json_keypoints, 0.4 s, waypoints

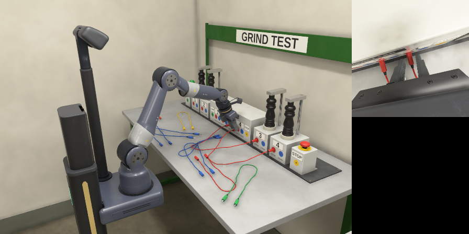R 656 60 917, 43 -1 -90, -1 -100 1, 28. Base. Camera -241 -1162 1581, 38 85 -37, 90 -43 -5
{"arm": {"points": [604.4, 61.1, 1024.8, 656.2, 83.8, 916.3, 655.8, 36.0, 916.7]}, "base": [0.0, 0.0, 0.000]}

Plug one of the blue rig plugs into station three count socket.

{"arm": {"points": [552.6, 93.5, 1049.5, 606.9, 109.1, 941.0, 599.7, 61.8, 941.2]}}
